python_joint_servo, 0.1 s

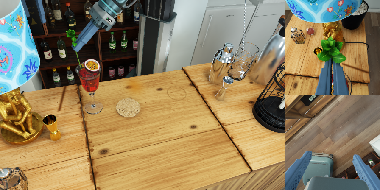R joints 0 153 189 0 -90 0, 794 -169 1224, 0 0 -100, 0 -100 0, 80. L joints 8 181 184 35 -58 127, 950 185 1297, 59 -41 -69, -57 -82 0, 3. Torso joints 974. Camera 1382 600 1688, -64 -27 -72, -46 89 7
right.servo_j([-0.001, 0.153, 0.189, 0.000, -1.571, 0.001])
right.gripper.move(0.080)
left.servo_j([0.147, 0.181, 0.184, 0.618, -1.014, 2.209])
left.gripper.move(0.003)
torso.move(0.974)

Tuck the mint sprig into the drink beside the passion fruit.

left.servo_j([0.148, 0.181, 0.184, 0.615, -1.015, 2.209])
left.gripper.move(0.006)
